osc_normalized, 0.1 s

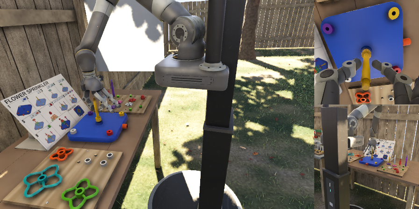R 536 87 119, 0 0 -100, -100 5 0, 24, tips 0 -24 176, 30 125 157, 0 22 178, -30 125 157. Base. Camera -104 833 559, 32 -84 -43, -94 -33 -5

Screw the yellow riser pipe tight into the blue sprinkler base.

[0.000, 0.000, 0.000, 0.000, 0.000, 0.000, 0.71, 0.000, 0.017, 0.000, 0.000, 0.000, 0.000, 0.000, -0.014, 0.001, 0.000, 0.000, 0.000, 0.000, 0.000, 0.000]
